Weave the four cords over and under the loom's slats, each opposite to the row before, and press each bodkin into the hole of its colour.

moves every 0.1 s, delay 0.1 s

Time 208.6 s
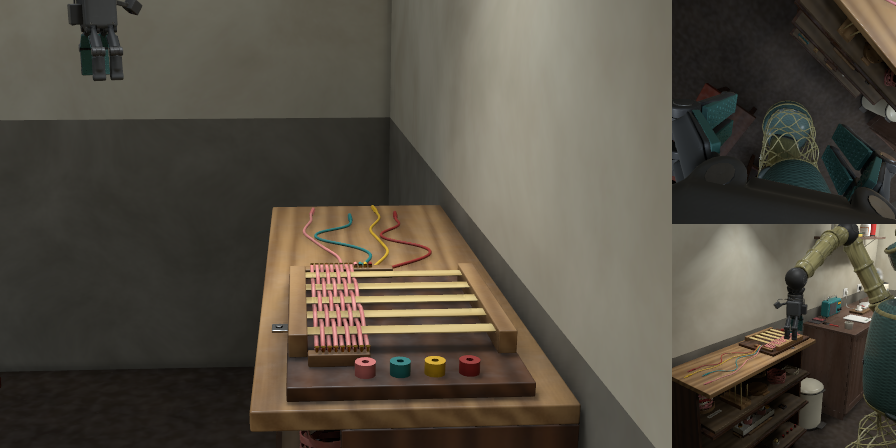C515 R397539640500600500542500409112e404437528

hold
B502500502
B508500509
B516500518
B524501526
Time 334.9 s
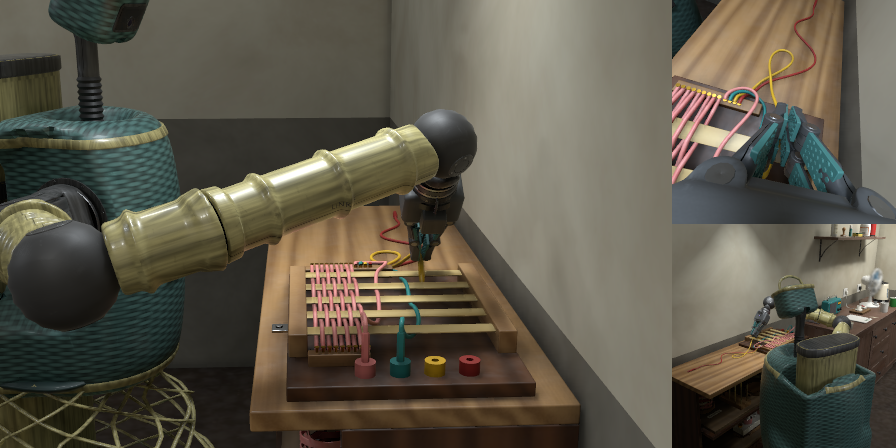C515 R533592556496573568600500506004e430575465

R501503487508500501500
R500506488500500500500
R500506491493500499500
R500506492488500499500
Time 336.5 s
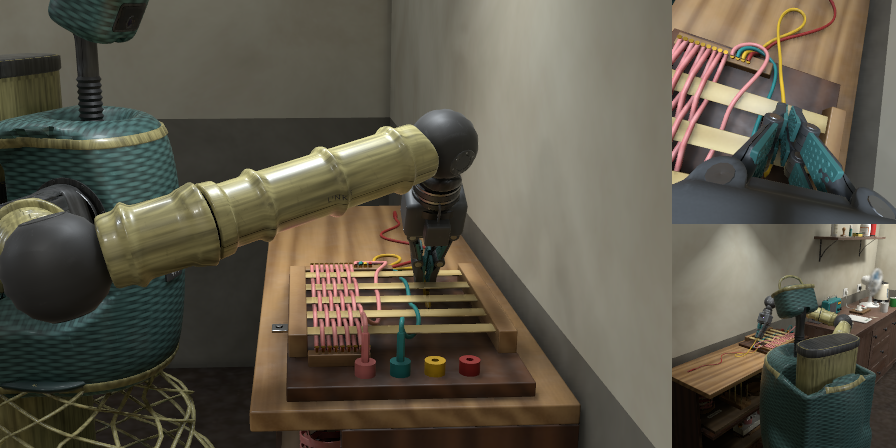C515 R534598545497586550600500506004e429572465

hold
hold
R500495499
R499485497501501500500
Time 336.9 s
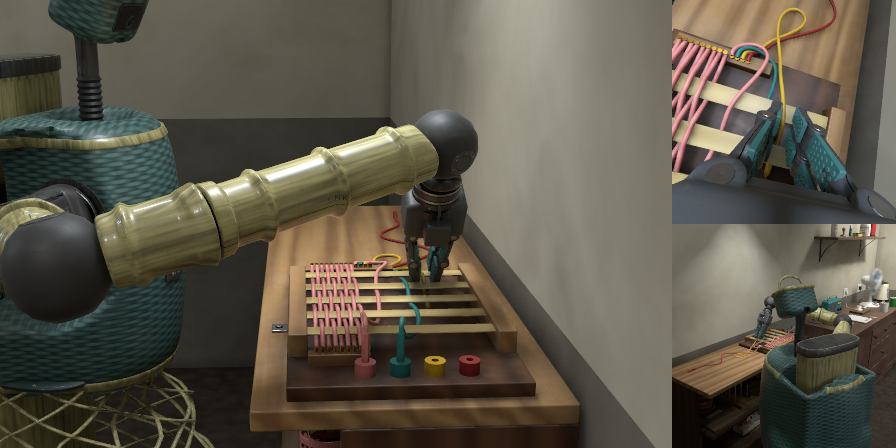C515 R534598545497586550600500506017e429572465

R498483487502501500500
R499491470502500500500
R501499466
R501501482501500500500
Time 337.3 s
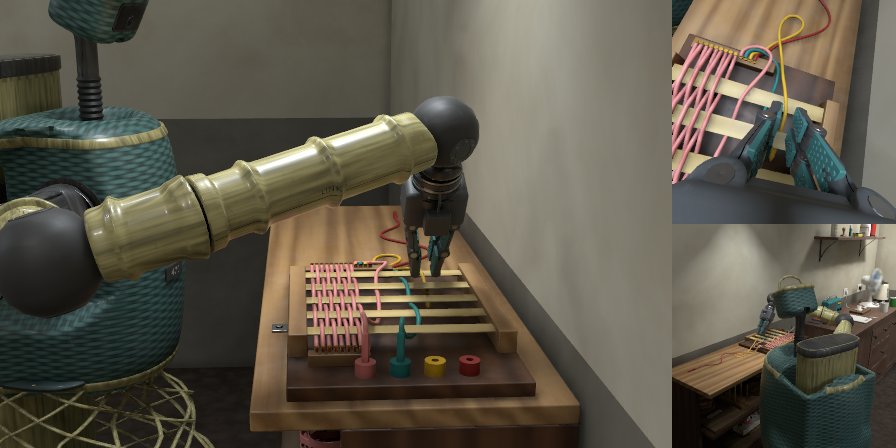C515 R533593538497585552600500505017e426571464

hold
R500499502
hold
hold
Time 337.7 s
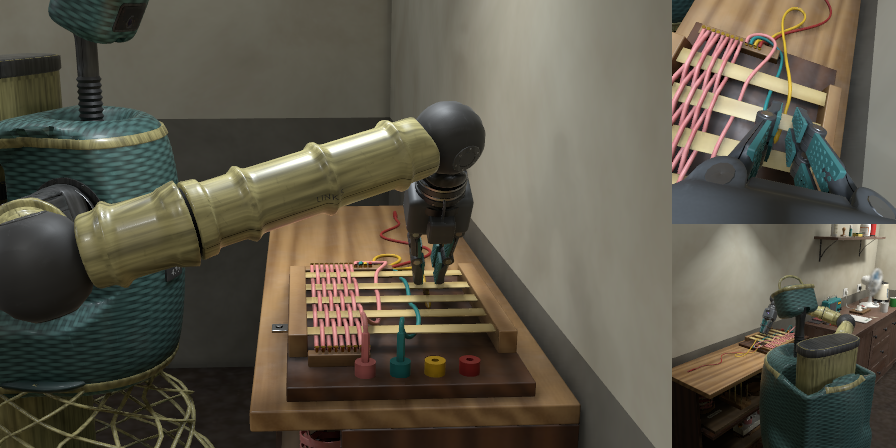C515 R534593533497585553600500505017e425571464

hold
R501506498499500500500e501506499
R502513495
R501514496499500500500
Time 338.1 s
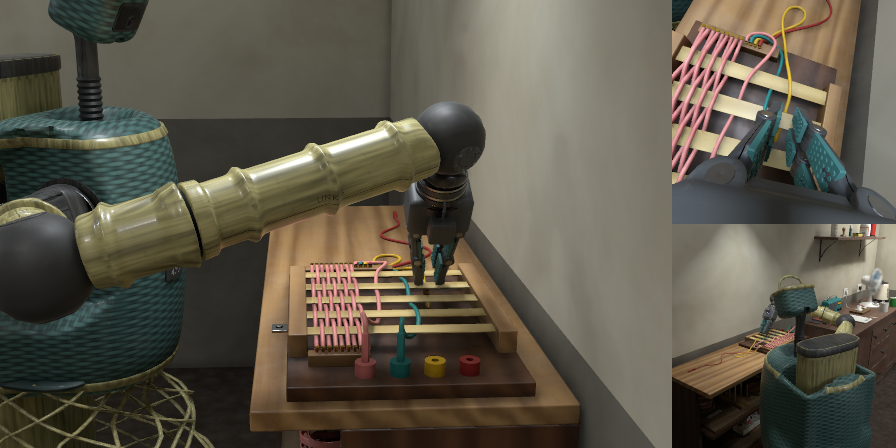C515 R534594533497585553600500505017e425572464

R500510499
R500505502504500500500
R500503501509500500500
R500502500513500501500
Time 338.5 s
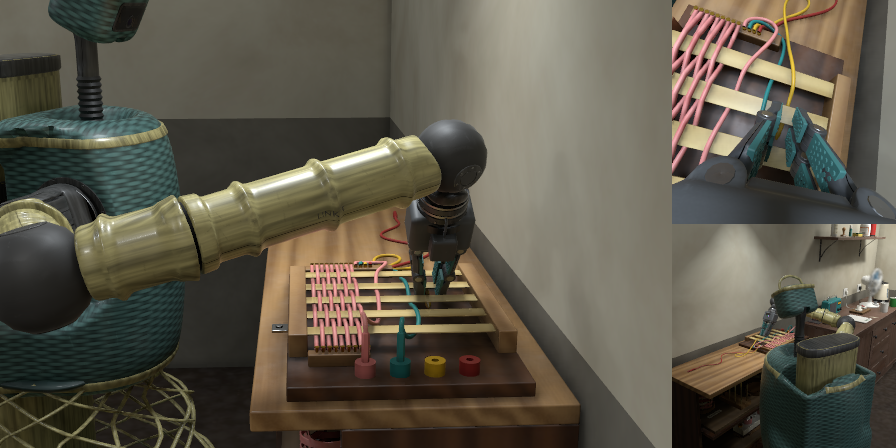C515 R534599532497584554600500505017e424575463

R500501503514500501500
R500504506510500500500
R500505507505500500500
R499503506
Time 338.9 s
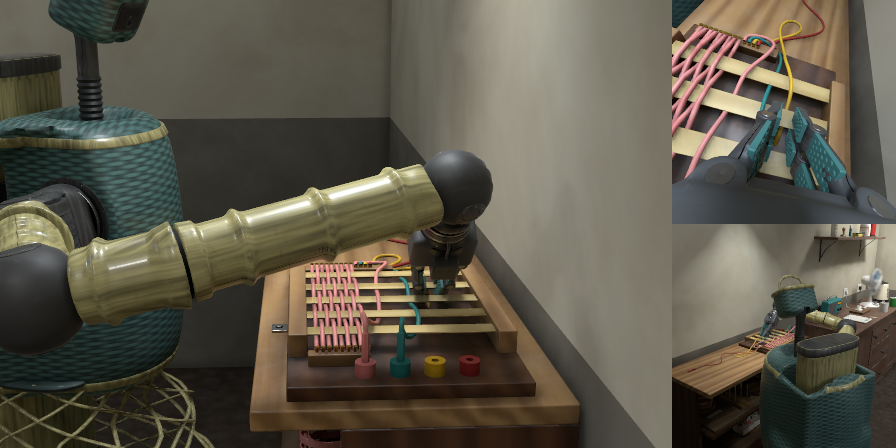C515 R534600533496573568600500505016e422580461

hold
hold
R500502504500500500492
R500502502500500500492
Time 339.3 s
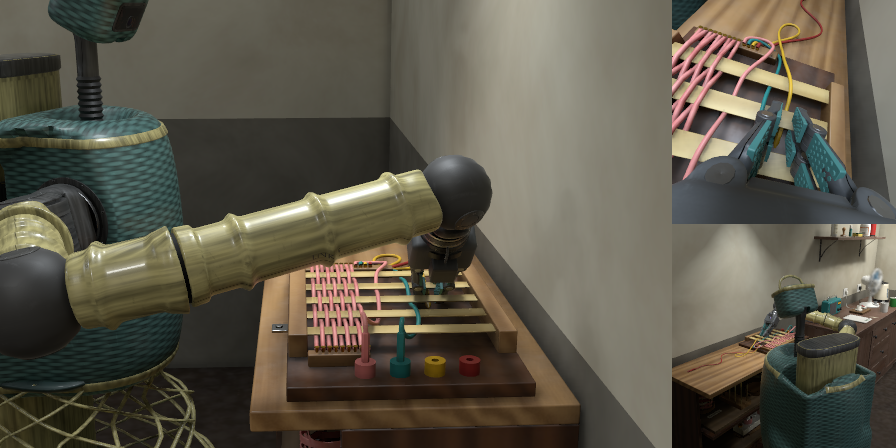C515 R534600533497572569600500505017e422580461

R500502502500499500492
hold
hold
R500501501
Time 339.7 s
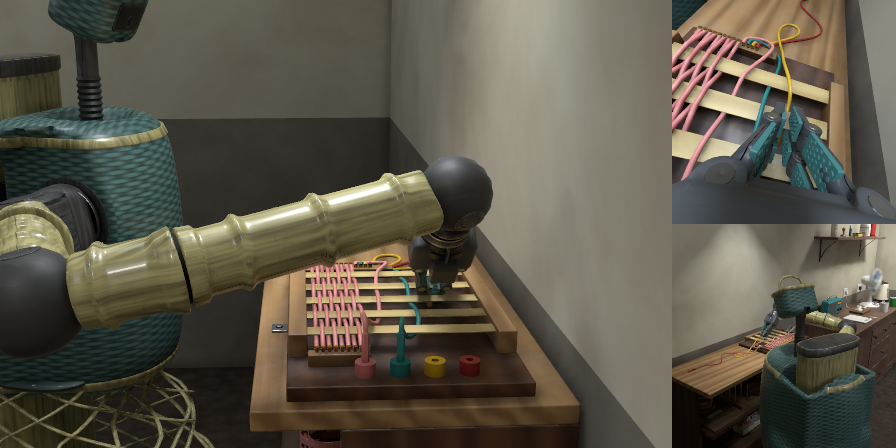C515 R534601533496572570600500505008e422580461

R500497498
R500494495498500500500
R500492495494500499500
R499493499490499499500e505491503
R500497506486499499500e506489504
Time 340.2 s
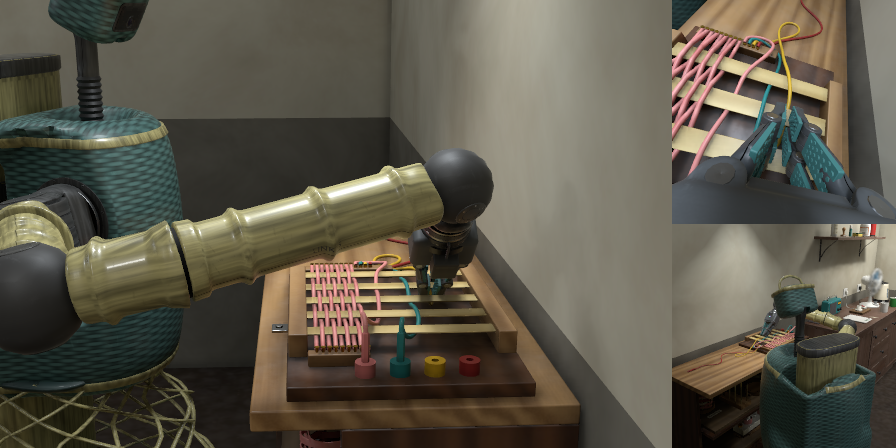C515 R534599531497574567600500505008e422578462

R500498508484500499500
R499498508482500500500
R500499506482500500500
R500499504484500499500
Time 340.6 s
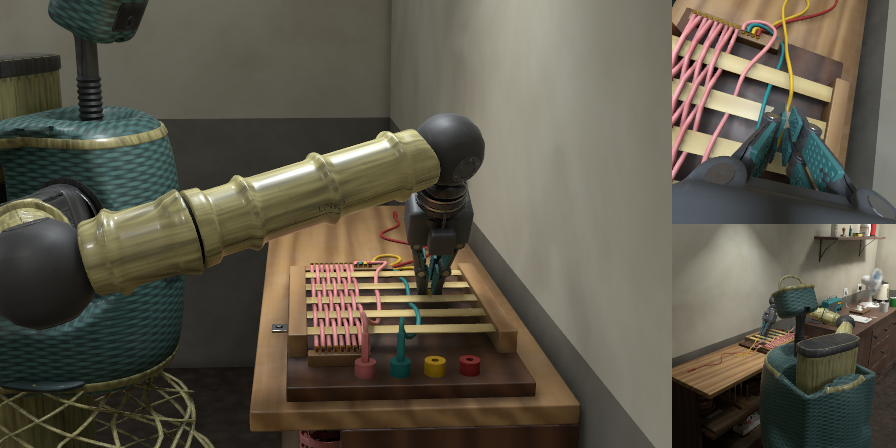C515 R534598534497588548600500505007e426572464

R500500503486500499500
R500499501488500500500
R500498499490500500500e505493504
R500497498491500500500
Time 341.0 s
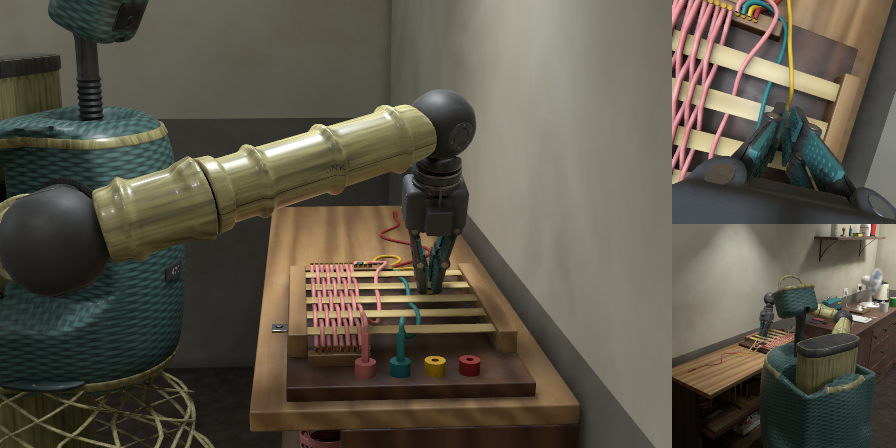C515 R534598534498596528600500505007e429565467

R500497496492500500500
R500495495495500500500
R500495492
R500494489502500500500
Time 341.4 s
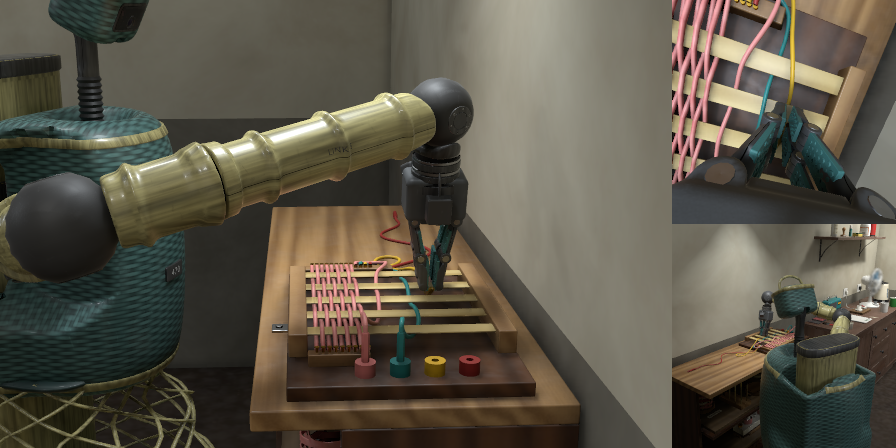C515 R534596533499599517600500505008e430562468

R501493487506500500500
R501493486511500500500
R501496485515500500500
R501499486516500501500e492519492
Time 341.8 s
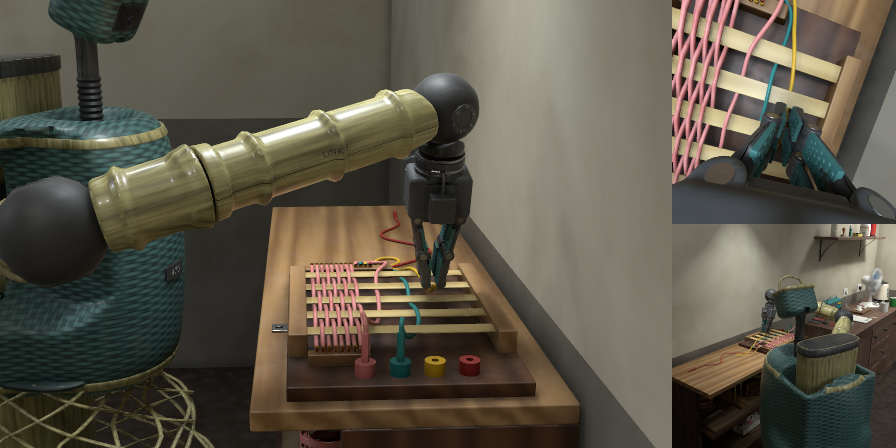C515 R535593527499597526600500505007e427564467

R501501488517500501500
R501503491517500500500
R500503493515500500500
R500503496511500501500
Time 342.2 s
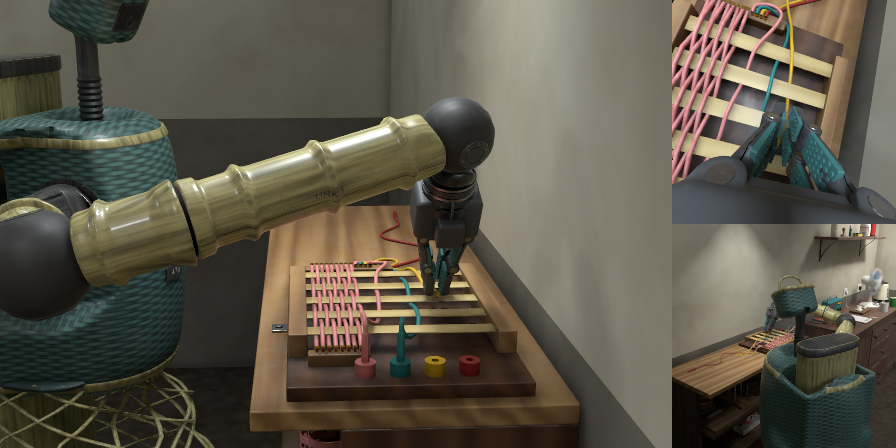C515 R535594522498587549600500505007e423572463

R500502499506500501500
R500500500502500500500
hold
hold
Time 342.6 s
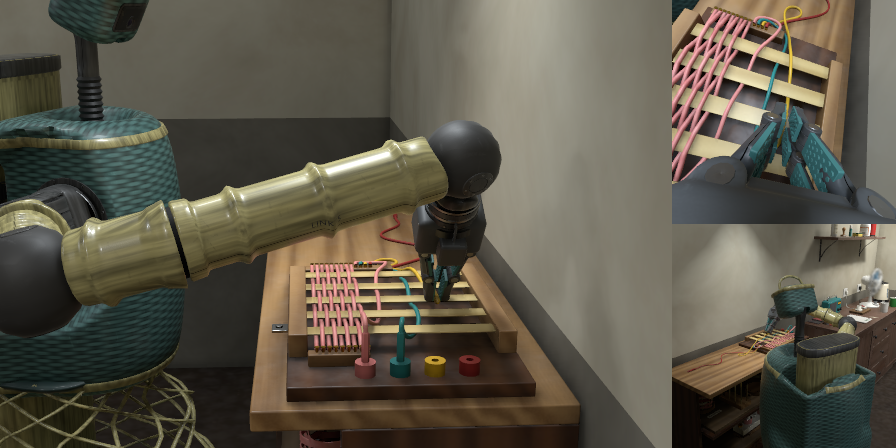C515 R535595520497581559600500505007e422575462

hold
R500500501500500500511
hold
hold
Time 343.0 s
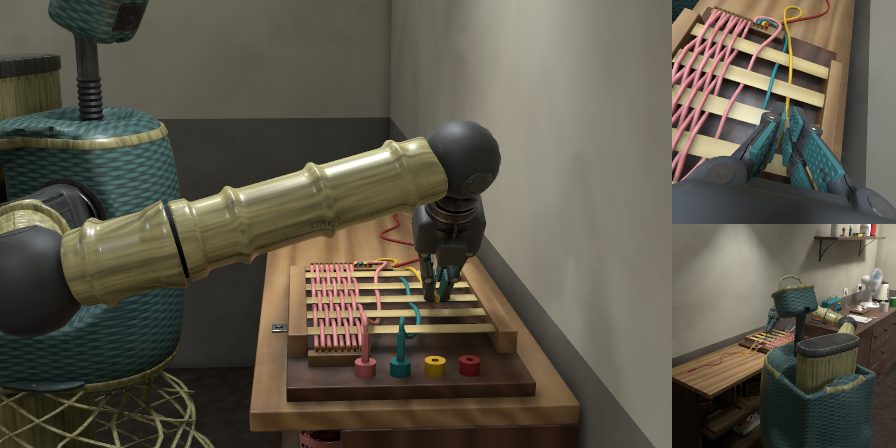C515 R535595520497581559600500505015e422575462

hold
R500497503496500500500
R500492508489500499500
R499489515483500499500
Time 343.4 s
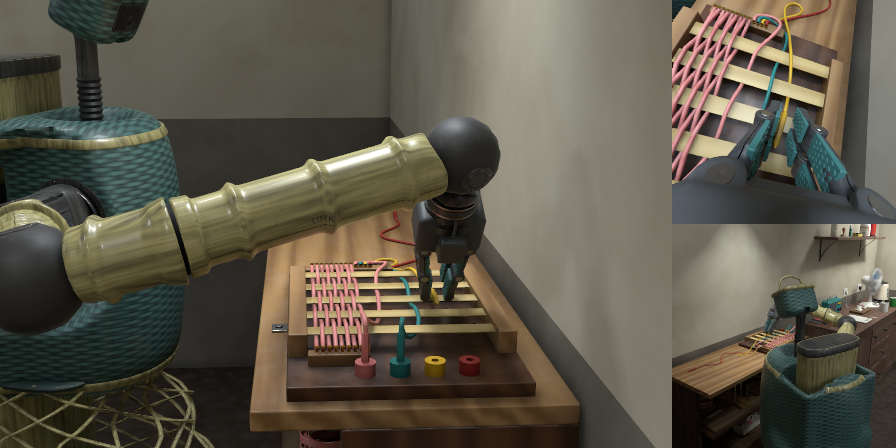C515 R535594521497583555600500505019e423574462

R499490521481500499500e512479509
R499494517486500500500
R500497508494500500500
hold
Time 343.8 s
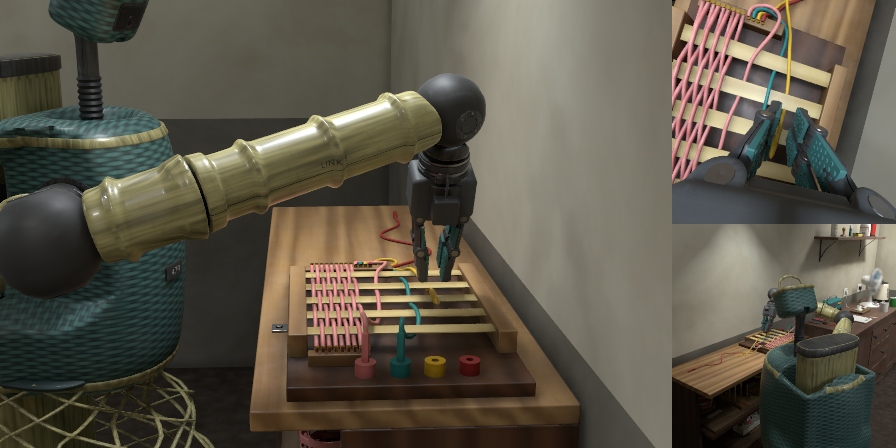C515 R535591528498594535600500505019e427566466

hold
hold
hold
hold
R500506508496501500500
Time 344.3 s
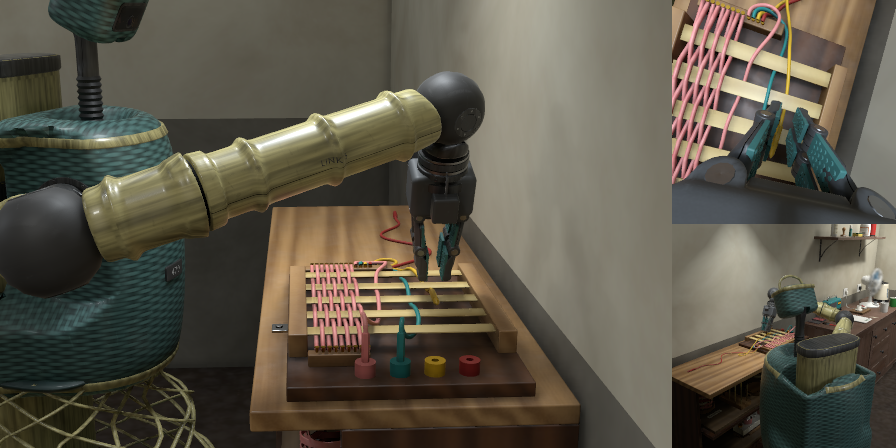C515 R535591528498594535600500505019e427565466

R500512514492502500500
R500514514493502500500
R500514509496501500500
R500509504
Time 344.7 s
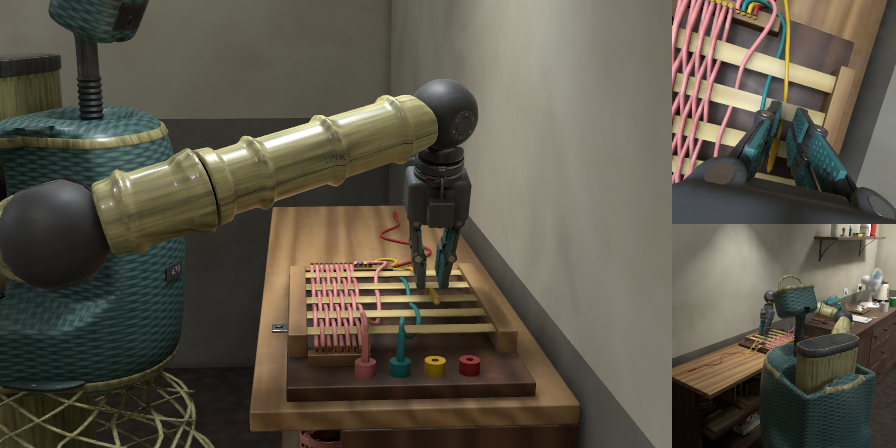C515 R535596532499596526600500503019e428564467

hold
hold
hold
hold
R500500500500500500482
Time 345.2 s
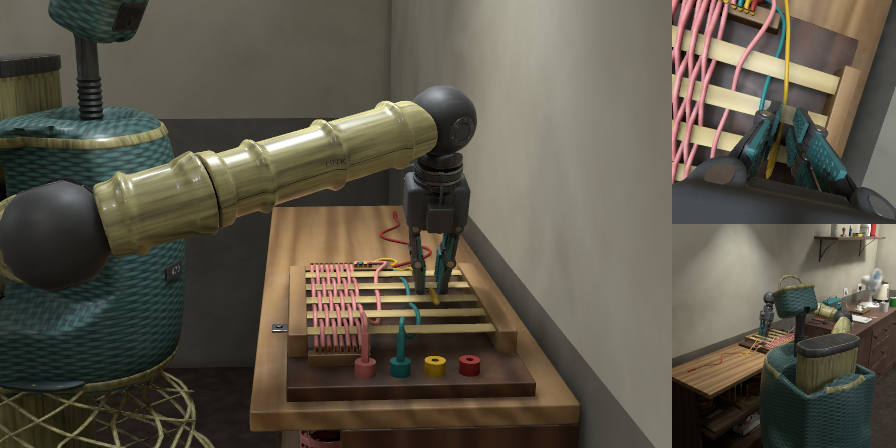C515 R535597533499597526600500503019e429564467

hold
hold
hold
R500499501501500500500
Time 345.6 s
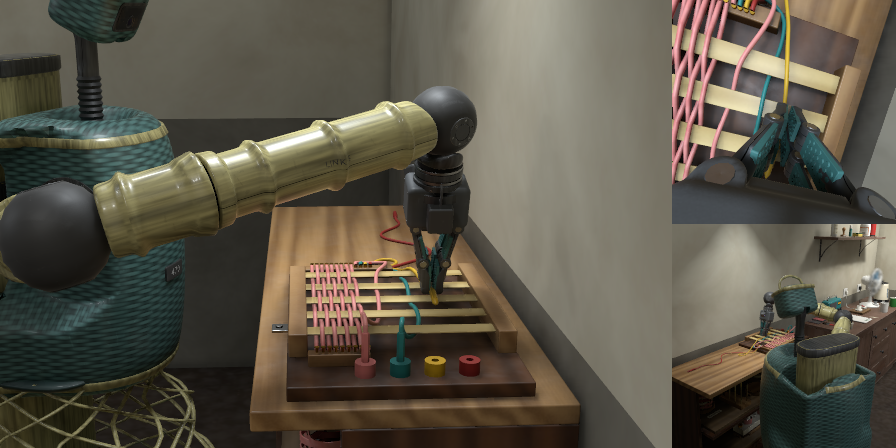C515 R535597533499597526600500503004e429564467

R500496500505500500500
R500493500509499500500e497510496
R499493500511498500500
R499494499511498500500
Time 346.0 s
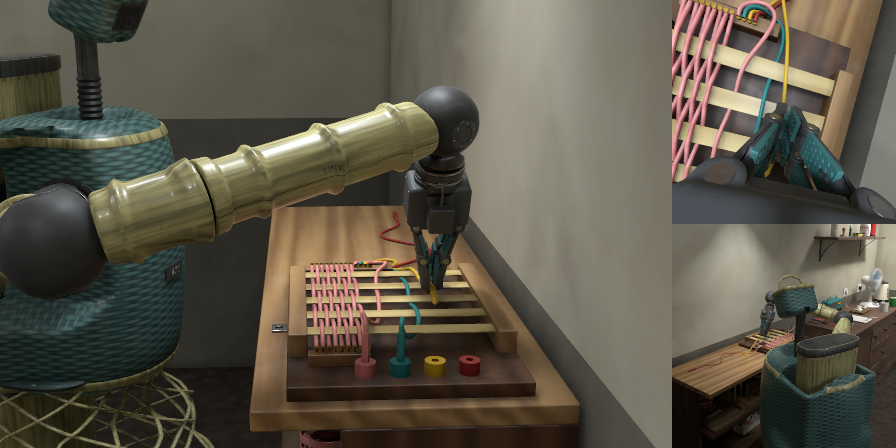C515 R535595533499594535600500504004e428566466

R500494498511499500500
R500496498510500501500
R500498498510500501500
R500498498510500500500
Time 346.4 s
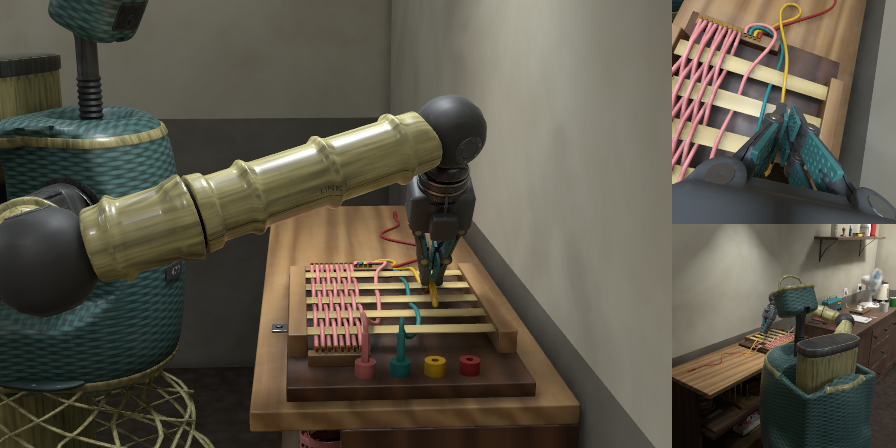C515 R535594532497587549600500505004e426570464

R500498498509500500500
R500497497509500500500
R500497497510500500500
R500498496511500501500
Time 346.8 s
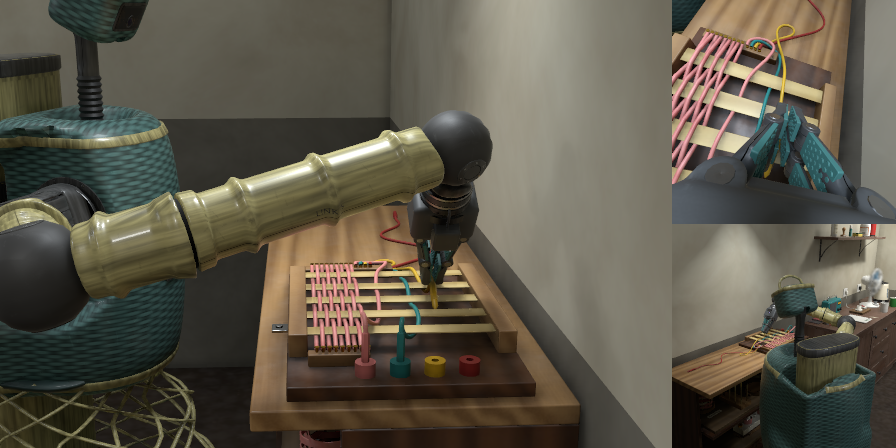C515 R535592530497579561600500505004e424574463

R500498493513500501500e496516496
R501498490515500501500
R500501488510500500500
R500504488
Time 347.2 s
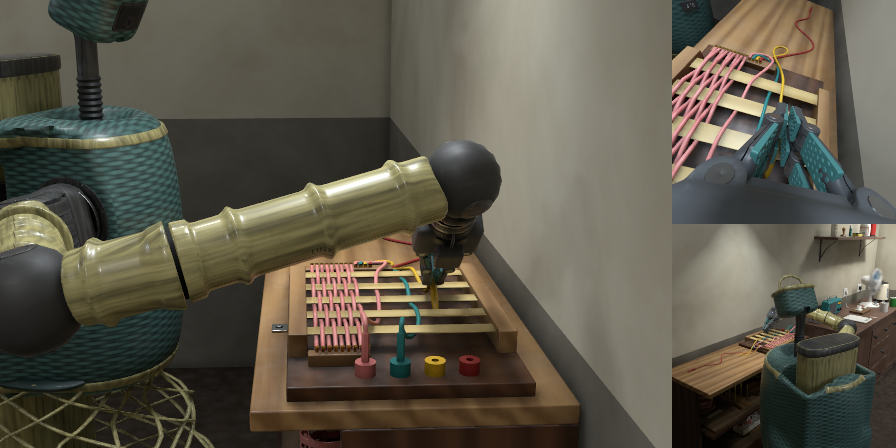C515 R535592526496565576600500505004e422580461

R500505491495500500500
R501506492490500500500
R501506492486500500500
R500507492484500499500
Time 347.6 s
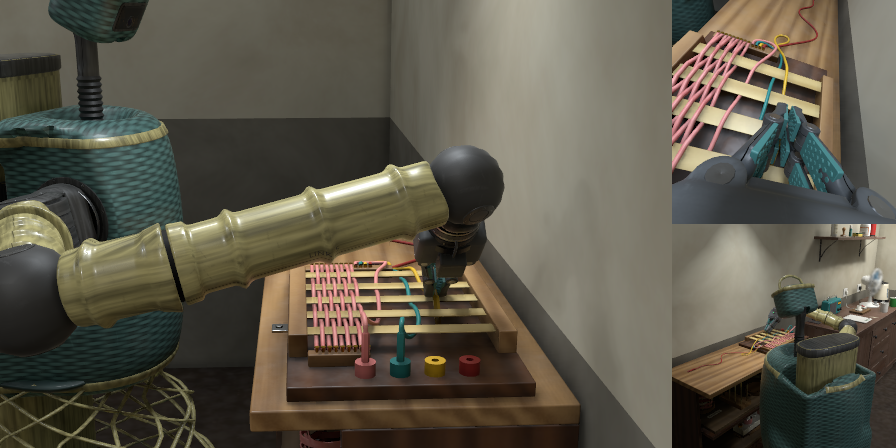C515 R535595522496571570600500505004e421579461

R500509492483500499500
R500509492484500500500e502493502
R501505494490500500500
hold
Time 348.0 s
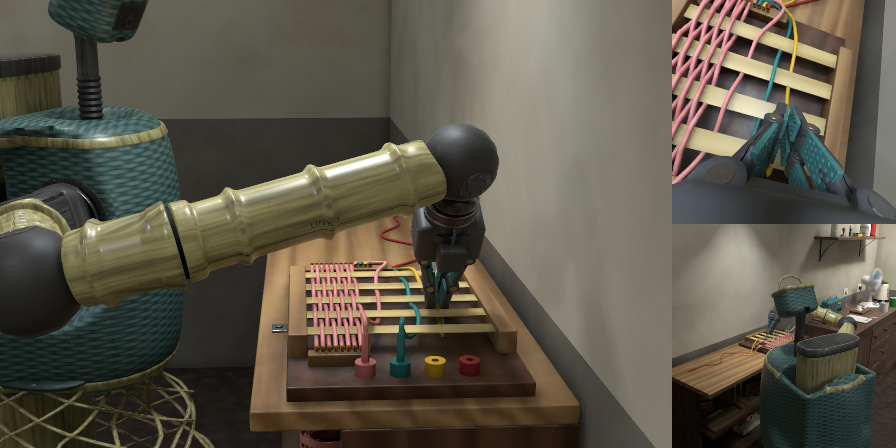C515 R535598518497586552600500505004e422575462

hold
hold
hold
R499499501500500500512
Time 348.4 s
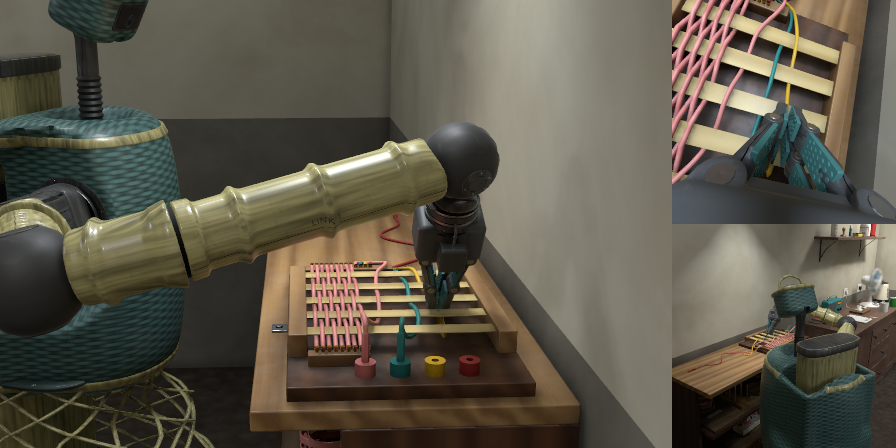C515 R535599518497586551600500505004e422575462

hold
hold
hold
R501495499
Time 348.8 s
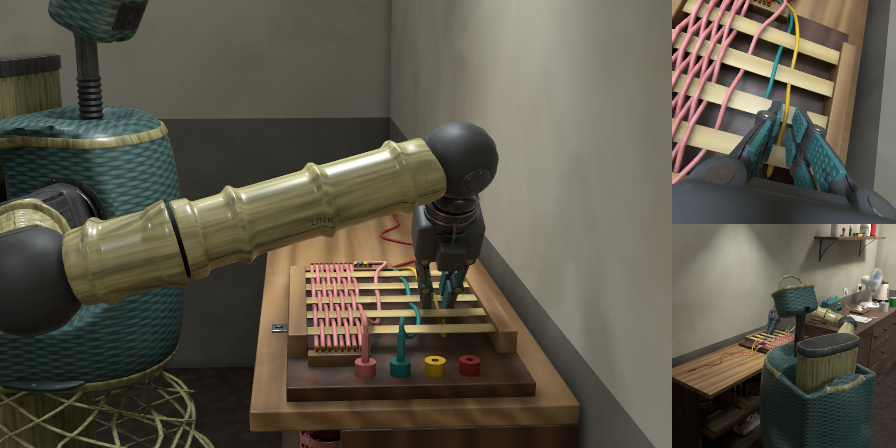C515 R535598518497586551600500505016e422574462

R501485497501500500500
R501483486
R501491469502500500500
R501503466
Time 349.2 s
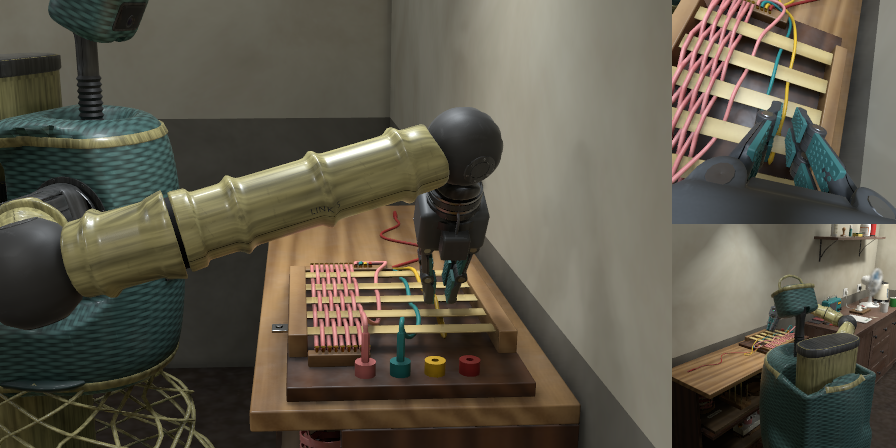C515 R536593513497586552600500505016e423573463

R501511478
R500513492499500500500e498508498
R500512499498500500500
R500509501501500500500
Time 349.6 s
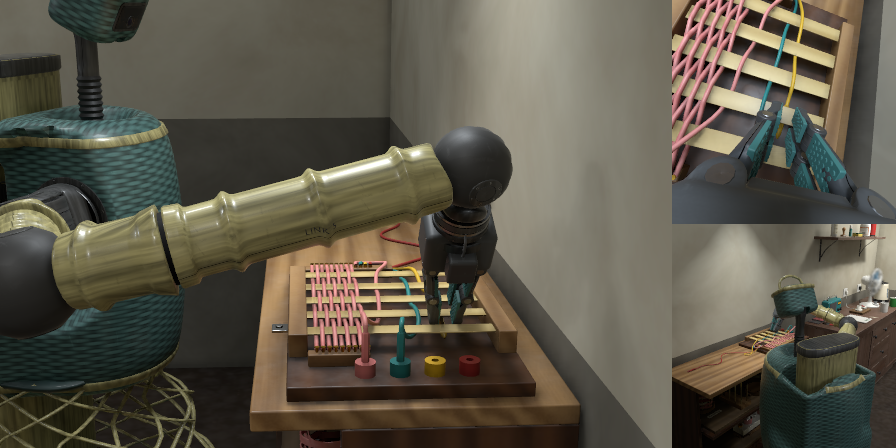C515 R536598504497585552600500505016e421575462

R500503501506500500500
R500501501511500500500
R500502502514500500500
R500503505512500500500
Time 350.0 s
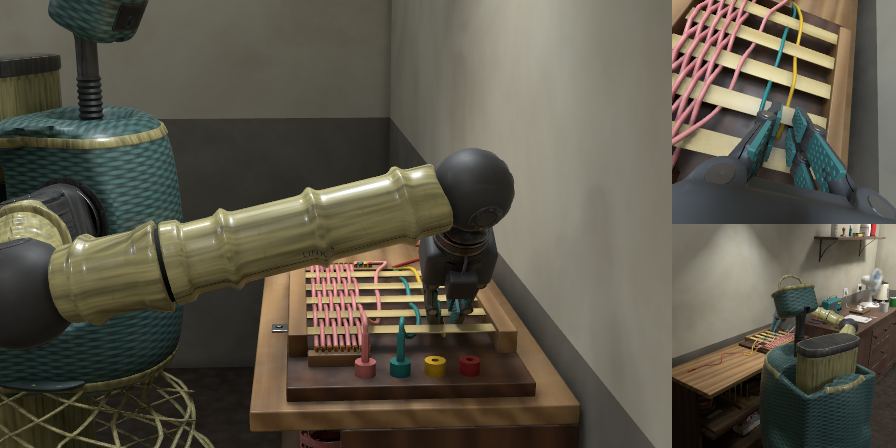C515 R536599505497579562600500505016e420578461

R500505507507500500500
R500506507503500500500
hold
hold
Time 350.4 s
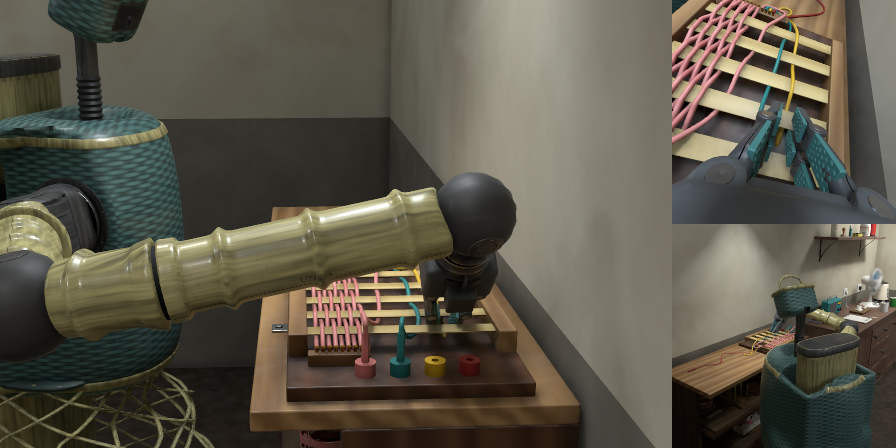C515 R536600506497572569600500505016e420581460

R500503504500500500492
R500502502500500500492
R500502502500500500492
R500502502500500500492
hold
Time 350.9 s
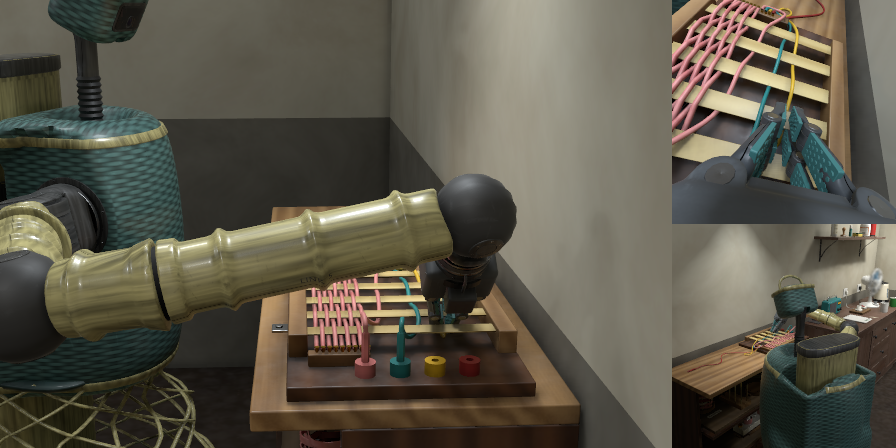C515 R536601506497572569600500505007e420581460

R500501501
R500497498
R500493495498499500500
R500492495494499499500
R500495501490500499500
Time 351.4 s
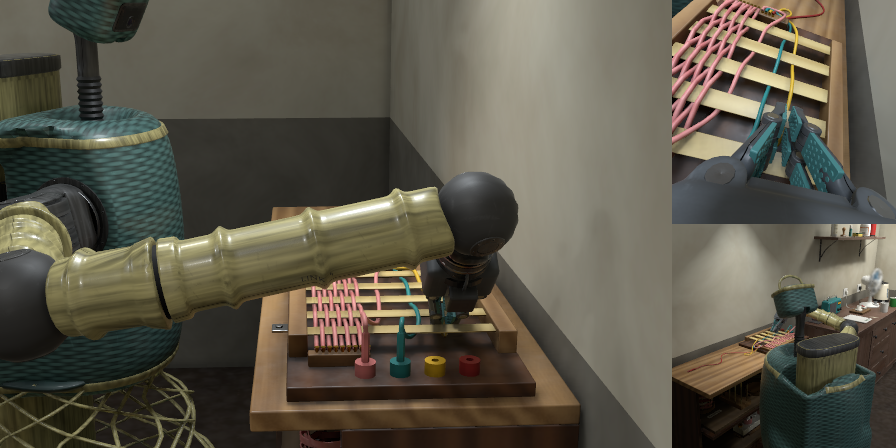C515 R536599505496572569600500505007e420580460

R500497506486500500500e504491503
R500497508483500500500
R500498507482500499500
R500498506483500499500
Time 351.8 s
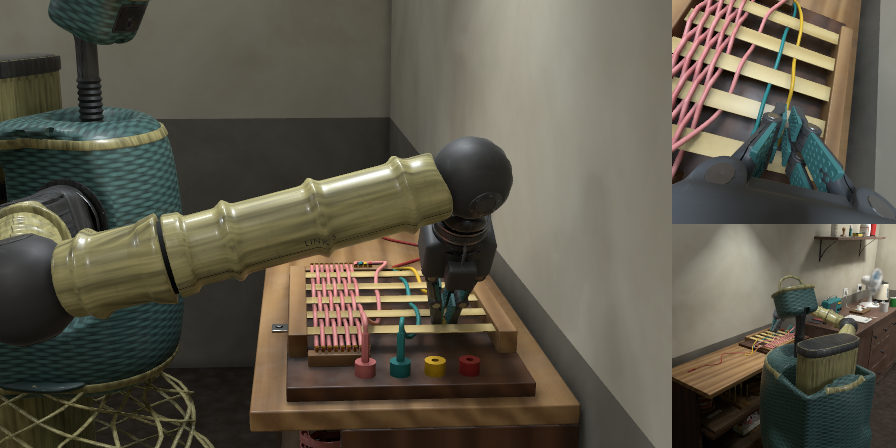C515 R536598506497585553600501505007e421576462

R500500504484500500500
R500500503486500500500
R500498501488500499500
R500497499490500499500
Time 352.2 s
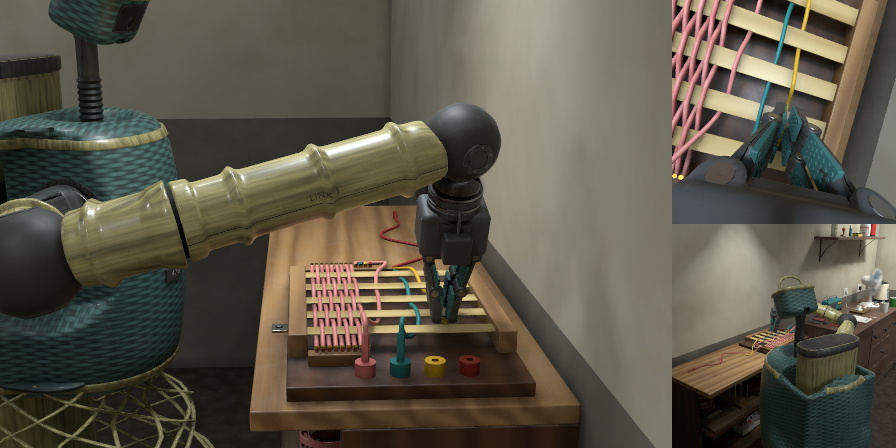C515 R536598507498595531600500505007e422569463

R500497497491500500500
R500497496492500500500e502497501
R500496495495500500500
R500495492
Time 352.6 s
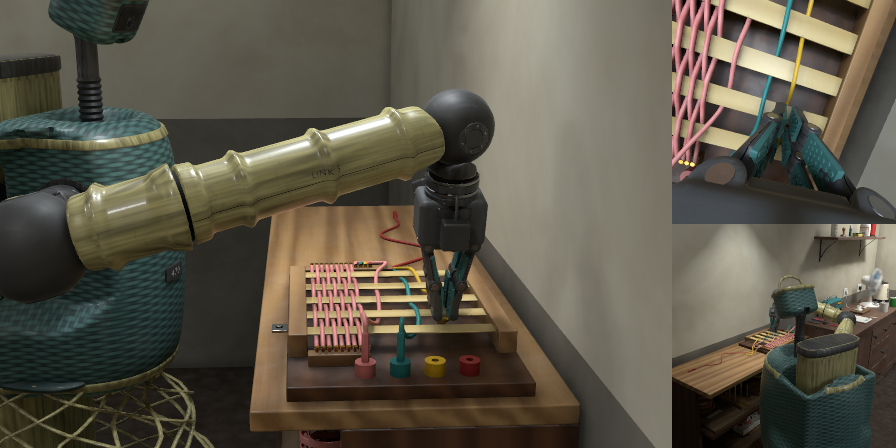C515 R536597506499598518600500505007e423566464

R501494489502500500500
R501493487506500500500
R501492483510500500500
R503493477514500500500
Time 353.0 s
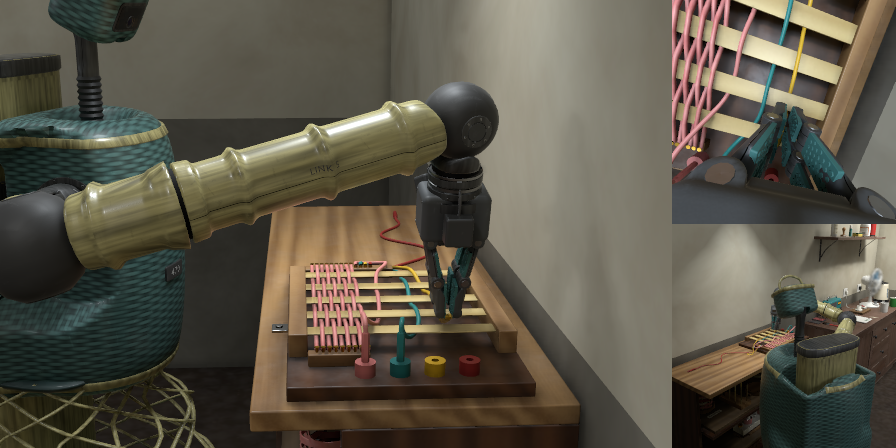C515 R536594501499598521600500505007e423566464

R505496470516500501500
R506500466516500501500e504513499
R506504464516500500500e506515499
R505508465515500500500e508517499
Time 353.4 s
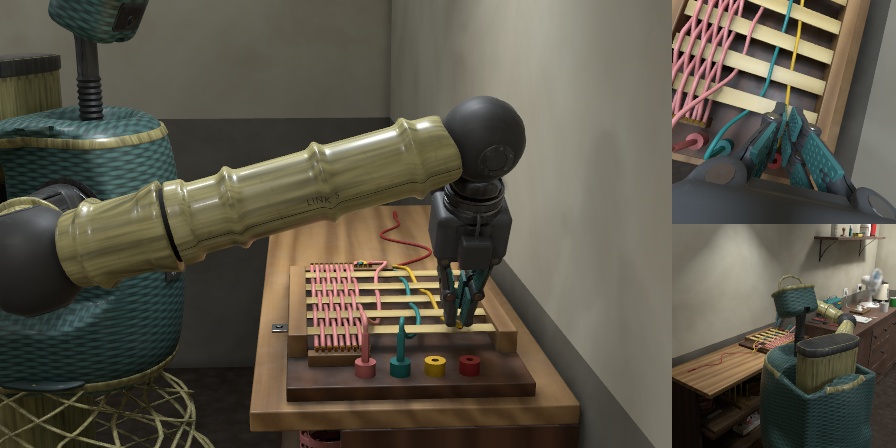C515 R538592489497590543600500505007e423570463

R503509473511500500500
R502509483507500500500
R501504493
R500502499
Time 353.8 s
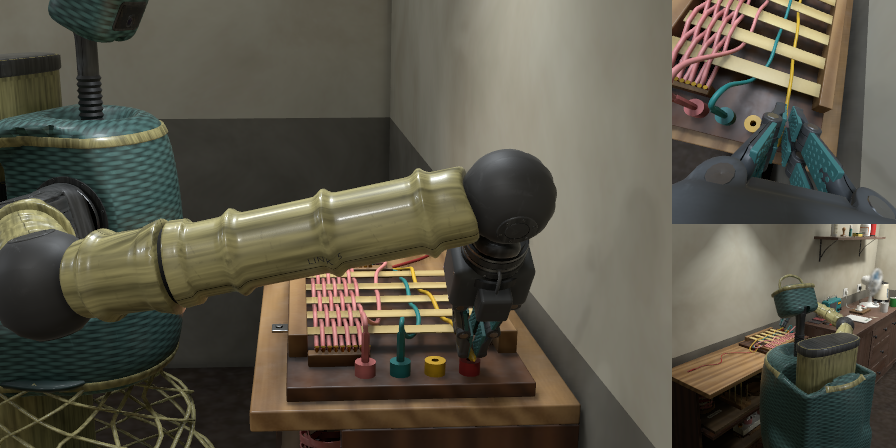C515 R540596476497581559600500505007e426576463

hold
hold
hold
R500500501500500501511
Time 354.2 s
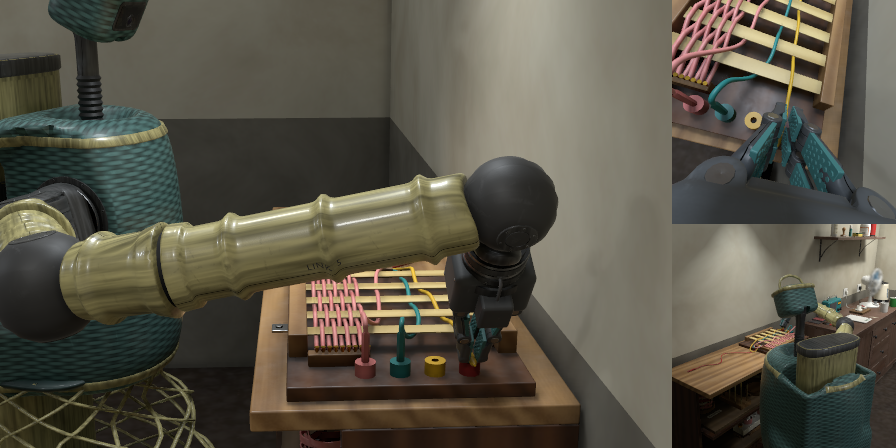C515 R540597476497581559600500505007e426576463

hold
R500500501500500500500
R500499501
R500496504496500500500
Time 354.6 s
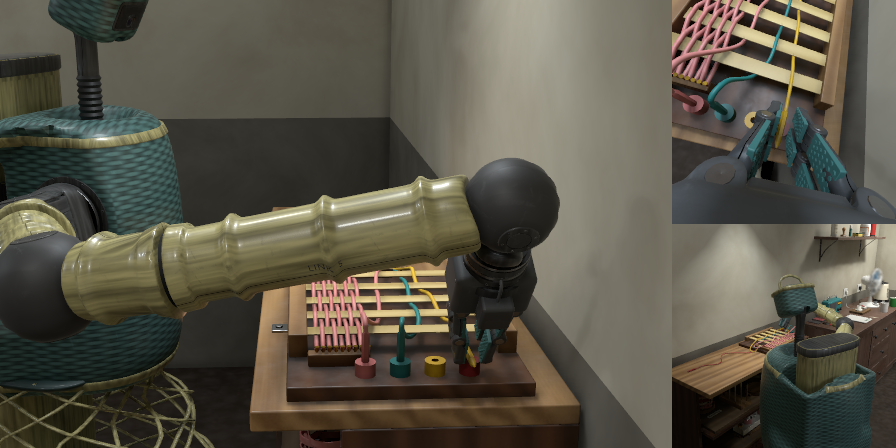C515 R540597476497581559600500505018e426576463

R500491509488500499500
R499488516483500499500
R499489521482500499500
R500494517486500500500
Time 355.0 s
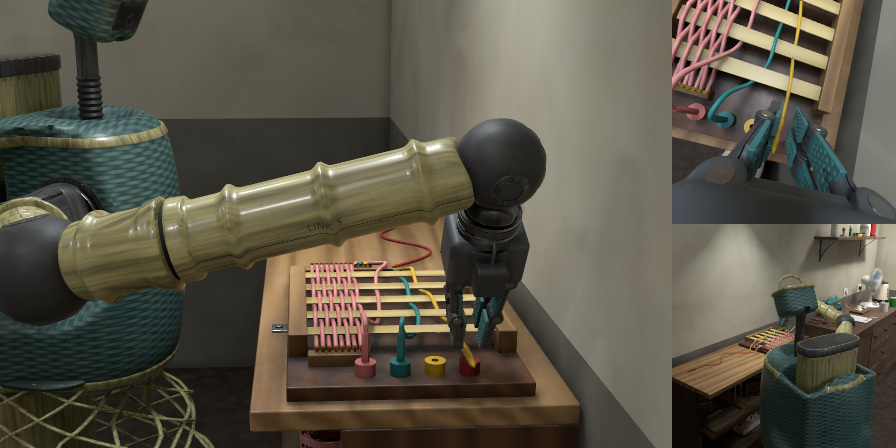C515 R540594481498590543600500505018e425572464

R500498508493500500500
hold
hold
hold
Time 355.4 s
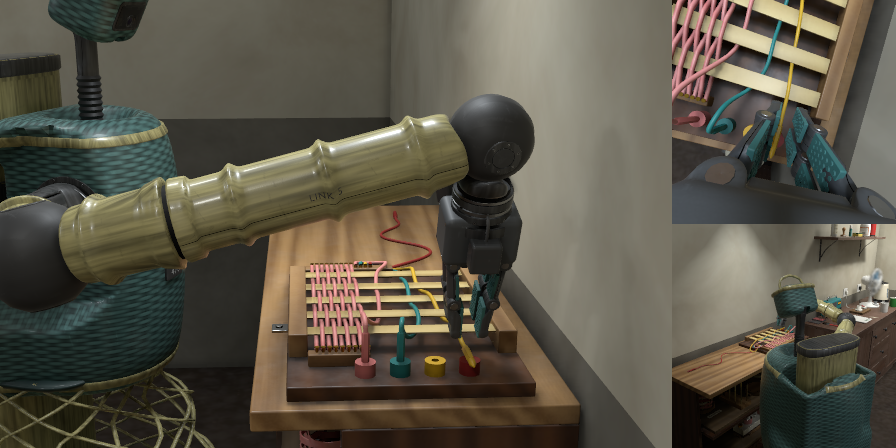C515 R540593483498594534600500505018e424568464

hold
R500500501493500500500
R500501500484501500500e499493502
R500502501475501499500
R500504500469500499500
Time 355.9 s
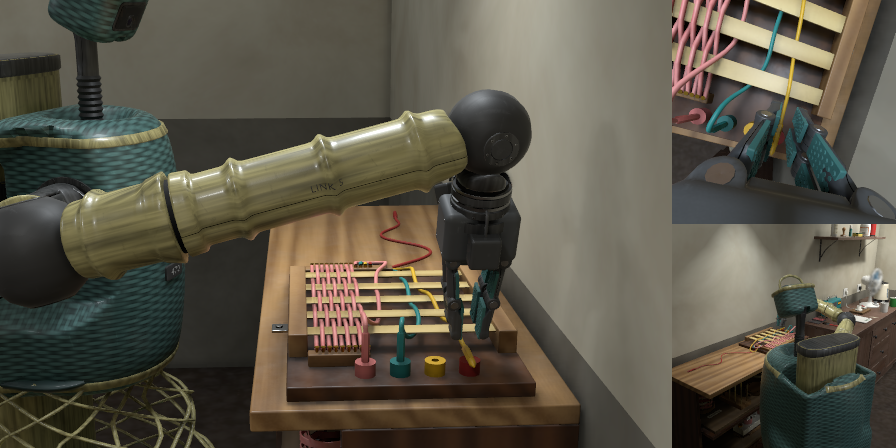C515 R540593483499597523600500505018e424567464

R500504499467500499500
R500505498466501499500e501476508
R500506496466501499500e503474510
R500506495467500499500e504469513
